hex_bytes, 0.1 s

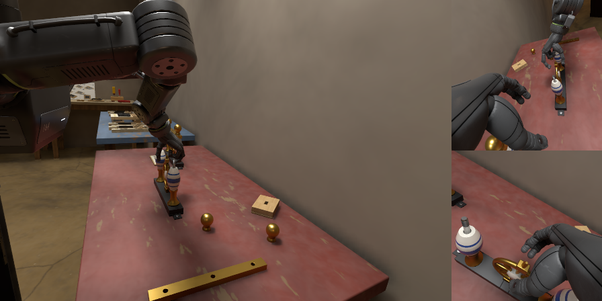R -180 246 738, -28 94 19, 86 17 47, 42, tips 13 12 105, 20 66 105, 5 67 105, -9 34 55, -18 32 50. L -300 108 982, -14 95 -26, -87 1 49, 58, tips 12 -4 104, 20 -74 105, 5 -74 105, -8 -34 56, -18 -33 50. Camera 386, 2 27 96, 100 -7 0

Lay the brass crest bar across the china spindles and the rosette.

80F7F77D88008008007C280080080080080080080080080080080080080080080080080080080080080046F800800800800800800800800800800800800800800800
